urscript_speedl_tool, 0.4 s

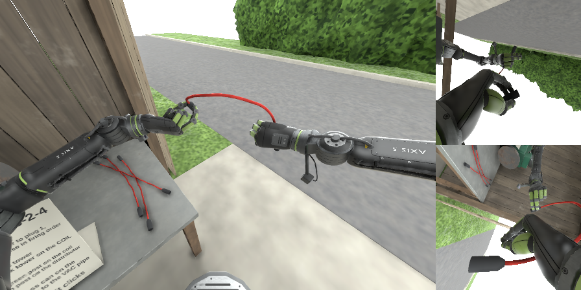R 137 305 414, -16 33 93, -99 -7 -15, 0, tips 16 39 126, 24 48 125, 6 46 125, -10 40 66, -21 39 59. L -85 207 411, 64 -43 64, -77 -40 50, 14, tips 15 -33 124, 24 -61 125, 6 -62 125, -10 -43 56, -22 -42 51. Base. Head 0 41. Camera 675, 0 66 75, 100 0 0

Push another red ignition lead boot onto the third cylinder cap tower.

speedl(in_tool([0.000, 0.000, 0.000, 0.00, 0.00, 0.00]), a=5) # right
rq_move(254) # right
set_thumb([-0.001, 0.000, -0.003]) # right
set_index([-0.002, 0.010, 0.000]) # right
set_middle([0.000, 0.010, -0.002]) # right
set_ring([0.000, 0.000, 0.000]) # right
set_little([0.000, 0.000, 0.000]) # right
speedl(in_tool([0.000, 0.000, 0.000, 0.00, 0.00, 0.00]), a=5) # left
rq_move(255) # left
set_thumb([0.000, 0.000, 0.000]) # left
set_index([0.000, 0.000, 0.000]) # left
set_middle([0.000, 0.000, 0.000]) # left
set_ring([0.000, 0.000, 0.000]) # left
set_little([0.000, 0.000, 0.000]) # left
set_base([0.000, 0.000, 0.000])
set_head([0.00, 0.00])
